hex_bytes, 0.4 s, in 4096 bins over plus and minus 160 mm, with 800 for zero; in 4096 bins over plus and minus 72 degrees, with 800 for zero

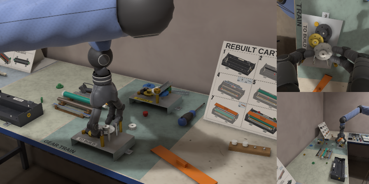R -133 672 1101, 0 100 0, 47 0 88, 45, tips 0 -35 159, 15 34 160, -15 33 160. Base. Camera 727, -2 44 90, 100 4 0

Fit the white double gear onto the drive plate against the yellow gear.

7FE80876C800800800B1E8007F78058007EC7FC8007EC801800800800
